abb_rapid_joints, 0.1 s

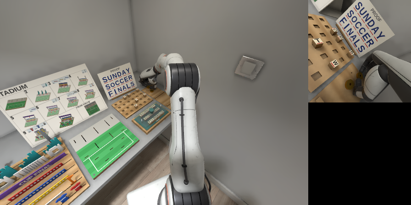R joints 20 40 75 27 50 -99, 789 -151 -1, 11 -13 -99, 78 62 0, 11, tips 24 43 155, 25 89 156, 9 62 104, -14 57 92, -30 56 83. Torso joints 370. Camera 18 124 637, 66 -27 -70, -38 -92 0
MoveAbsJ [19.5,40.2,75.2,26.8,50.1,-99.0], vmax, fine, tool0;
g_MoveTo 11.2;
Set_thumb [24.3,43.1,154.5];
Set_index [24.8,89.2,156.0];
Set_middle [9.1,61.9,103.6];
Set_ring [-13.7,57.5,92.0];
Set_little [-30.2,56.0,83.2];
Set_torso [370.4];

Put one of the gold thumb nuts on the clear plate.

MoveAbsJ [19.5,40.2,75.2,26.7,50.0,-99.0], vmax, fine, tool0;
g_MoveTo 0.0;
Set_thumb [25.4,48.3,152.2];
Set_index [25.8,84.7,154.4];
Set_middle [9.1,61.3,99.0];
Set_ring [-13.7,57.3,88.0];
Set_little [-29.3,56.8,79.4];
